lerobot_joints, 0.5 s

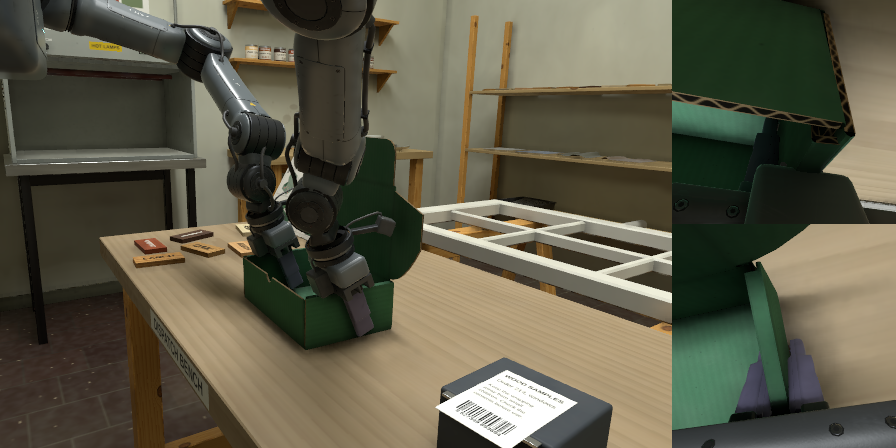R joints 77 40 -119 101 -38 -34 -41, 488 -204 24, 38 3 -92, 5 -100 -1, 14. L joints 78 8 -121 89 -56 -34 -4, 471 30 23, 38 3 -92, -8 100 0, 14. Torso joints 490. Camera 124 -830 339, 44 87 -22, 89 -45 2
{"right_j1.pos": 77.0, "right_j2.pos": 40.1, "right_j3.pos": -119.4, "right_j4.pos": 100.9, "right_j5.pos": -38.4, "right_j6.pos": -33.9, "right_j7.pos": -41.3, "right_grip.pos": 15, "left_j1.pos": 78.1, "left_j2.pos": 7.5, "left_j3.pos": -120.7, "left_j4.pos": 89.2, "left_j5.pos": -55.9, "left_j6.pos": -33.8, "left_j7.pos": -4.2, "left_grip.pos": 15, "t1.pos": 490.0}

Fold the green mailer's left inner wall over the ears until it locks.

{"right_j1.pos": 77.1, "right_j2.pos": 40.3, "right_j3.pos": -119.2, "right_j4.pos": 101.1, "right_j5.pos": -38.9, "right_j6.pos": -33.7, "right_j7.pos": -41.3, "right_grip.pos": 11, "left_j1.pos": 78.2, "left_j2.pos": 7.6, "left_j3.pos": -120.5, "left_j4.pos": 89.4, "left_j5.pos": -56.2, "left_j6.pos": -33.5, "left_j7.pos": -4.2, "left_grip.pos": 11, "t1.pos": 489.1}
